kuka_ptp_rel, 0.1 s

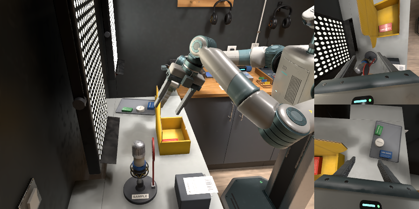R joints 74 39 -68 104 -124 94 65, 713 -225 115, 43 -5 -90, -13 -99 0, 88. L joints 93 31 -65 91 -107 100 -35, 738 171 313, 42 -5 -90, -91 -1 -42, 81. Torso joints 749. Base. Camera 853 892 754, -9 -86 -51, -100 10 1

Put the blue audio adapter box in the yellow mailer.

R: PTP_REL {A1 -0.39, A2 1.28, A3 0.28, A4 -2.13, A5 0.27, A6 -1.52, A7 -2.45}
